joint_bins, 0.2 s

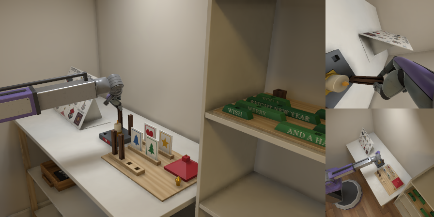R joints -6 94 218 45 -75 -118, 800 217 950, 52 18 -83, -32 95 1, 0, tips 15 36 121, 16 62 122, 7 33 70, -8 29 64, -17 31 57. Torso joints 578. Base. Camera 371 -1199 1494, 41 84 -35, 90 -43 1

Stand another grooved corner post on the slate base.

128 127 128 128 129 127 2 128 128 128 128 128 128 128 128 128 128 128 128 128 128 128 128 128 128 128
